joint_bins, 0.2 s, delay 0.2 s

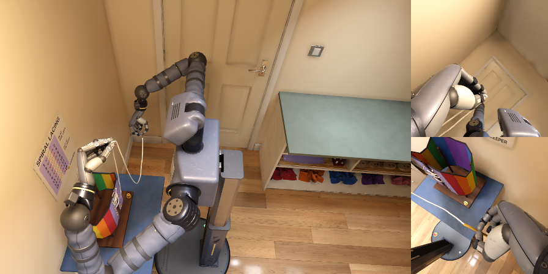R joints 38 99 -57 127 108 -53 23, 308 -301 362, -51 40 -76, 86 21 -46, 0, tips 17 38 106, 19 52 108, 7 44 68, -10 42 60, -22 40 54. L joints 63 38 -1 120 132 -57 75, 288 137 883, -67 -73 11, -73 63 -27, 0, tips 14 -43 124, 21 -50 126, 5 -47 126, -12 -47 121, -28 -49 109. Torso joints 923. Base. Camera 46 649 1600, -4 -61 -79, -100 -3 7

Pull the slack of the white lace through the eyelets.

128 128 128 128 128 128 128 0 128 128 128 128 128 128 128 128 128 128 128 128 128 128 128 128 128 128 128 128 128 128 0 128 128 128 128 128 128 128 128 128 128 128 128 128 128 128 128 128 128 128
